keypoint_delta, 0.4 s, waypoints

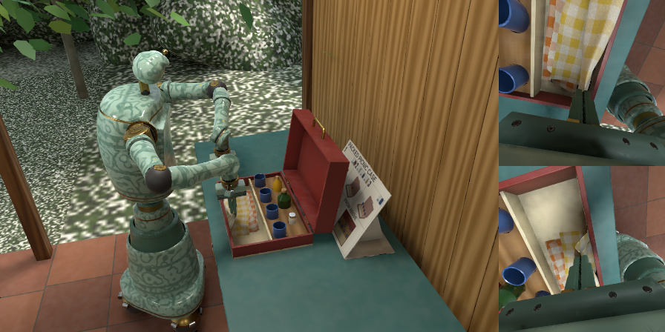R -129 1043 1400, 1 100 0, -98 1 -18, 2. L -170 1044 1634, 1 100 0, -98 1 -19, 2. Base. Camera 1155, -3 52 86, 100 6 0

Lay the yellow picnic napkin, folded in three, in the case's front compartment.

R551530509495500500504500501 L552531510503500501494501500 B500501500
